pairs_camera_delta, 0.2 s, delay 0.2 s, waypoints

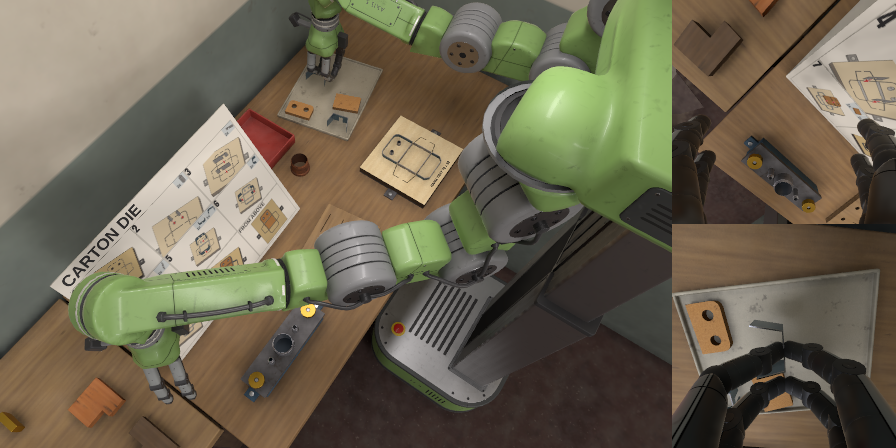R -24 -370 1184, -1 43 90, 47 -80 38, 0, tips 18 -5 145, 18 6 146, -18 6 145, -18 -4 145. L -262 207 805, 1 43 90, -18 -89 42, 126, tips 18 74 147, 18 -74 147, -18 -74 147, -18 74 147. Base. Camera 979, 0 -43 -90

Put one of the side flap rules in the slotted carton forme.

R: position x=+32 y=+46 z=-32 rotation rx=+0.0 ry=+14.6 rz=+29.6 thumb thumb_x=+1 thumb_y=+22 thumb_z=-14 index index_x=+0 index_y=-34 index_z=-23 middle middle_x=+0 middle_y=-32 middle_z=-22 ring ring_x=+0 ring_y=+32 ring_z=-23 | L: position x=+0 y=+0 z=+0 rotation rx=+0.4 ry=+0.1 rz=+0.0 | base forward=+0 left=+0 turn_left=+0.0
